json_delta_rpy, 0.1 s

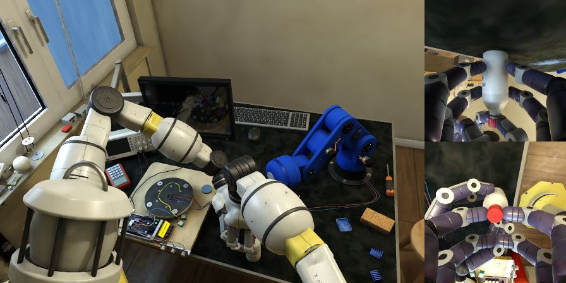R 566 218 128, 0 0 -100, -68 -73 0, 20, tips 29 -22 210, 29 23 210, -29 9 210, -29 -10 209. L 588 209 65, -9 -87 -49, 99 -10 0, 34, tips 30 30 233, 29 -30 233, -29 -35 234, -29 36 233. Camera 223 -358 1202, 31 67 -67, 86 -49 -10

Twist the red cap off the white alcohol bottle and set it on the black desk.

{"right": {"position": {"x": -2.2, "y": -3.9, "z": -0.3}, "rotation": {"roll": 0.1, "pitch": -0.1, "yaw": 8.9}, "grip": 0.03}, "left": {"position": {"x": 0.3, "y": 0.4, "z": 0.5}, "grip": 0.10}}
